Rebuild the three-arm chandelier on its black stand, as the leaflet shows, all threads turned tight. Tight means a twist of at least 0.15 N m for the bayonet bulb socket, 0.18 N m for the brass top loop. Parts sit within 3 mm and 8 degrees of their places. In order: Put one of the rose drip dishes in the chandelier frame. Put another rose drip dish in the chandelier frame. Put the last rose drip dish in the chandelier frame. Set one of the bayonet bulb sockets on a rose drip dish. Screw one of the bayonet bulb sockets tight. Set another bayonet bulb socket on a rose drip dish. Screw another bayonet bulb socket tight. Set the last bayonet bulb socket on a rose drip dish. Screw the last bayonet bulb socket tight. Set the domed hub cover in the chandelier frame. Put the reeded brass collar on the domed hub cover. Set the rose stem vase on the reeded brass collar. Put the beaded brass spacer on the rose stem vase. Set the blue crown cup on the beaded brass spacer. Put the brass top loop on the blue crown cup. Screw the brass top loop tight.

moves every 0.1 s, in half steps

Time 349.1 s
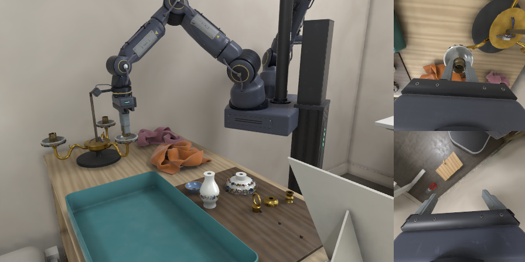C517 R632523661500600500400500502110e619442588 L434573494500600500449500586028e480467535

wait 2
L501504498
L500510497e491512508
L501510498e490516512
L502508501e493512512
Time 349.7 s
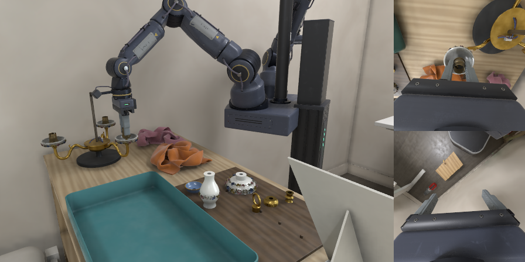C517 R632523661500600500400500502110e619442588 L434575493500600500449500586028e479469536

L502508501
L501510498
hold
hold
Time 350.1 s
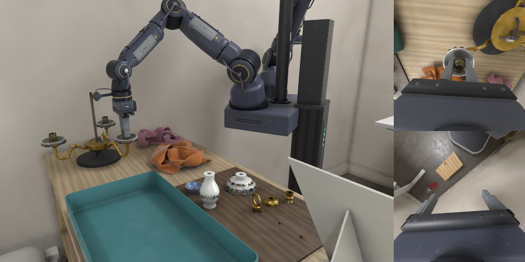C517 R632523661500600500400500502110e619442588 L434577493500600500449500586028e478470537

hold
L502502501500548500500
L502502501500594500500
L503502503500612500500
